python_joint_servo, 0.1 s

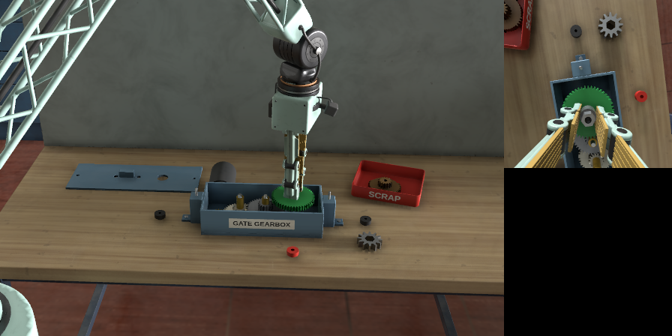R joints 48 40 103 0 37 -121, 551 -568 103, 0 0 -100, -96 29 0, 26. Torso joints 150. Base. Camera -731 -521 884, 87 3 -50, 4 -100 1
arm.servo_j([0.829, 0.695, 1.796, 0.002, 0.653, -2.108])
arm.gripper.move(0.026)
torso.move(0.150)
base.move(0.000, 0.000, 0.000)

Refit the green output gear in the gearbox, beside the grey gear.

arm.servo_j([0.828, 0.714, 1.807, 0.000, 0.620, -2.104])
arm.gripper.move(0.021)
